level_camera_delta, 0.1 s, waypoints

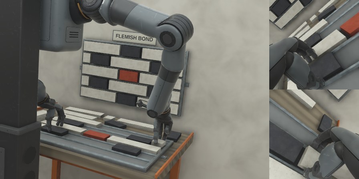R 149 454 1264, -4 99 -9, 42 10 90, 53, tips 16 9 124, 26 78 125, 6 79 125, -14 43 56. L -312 453 1317, 4 99 9, -40 10 -91, 52, tips 16 -12 124, 27 -80 125, 6 -80 125, -14 -43 56. Base. Camera 489, 2 19 98, 100 -10 0

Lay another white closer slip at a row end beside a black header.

R491473526500500500509t500497500i501506500m500506500r500499504 L504472530500501500506t500502500i500497500m500497500r500503507 B500500500
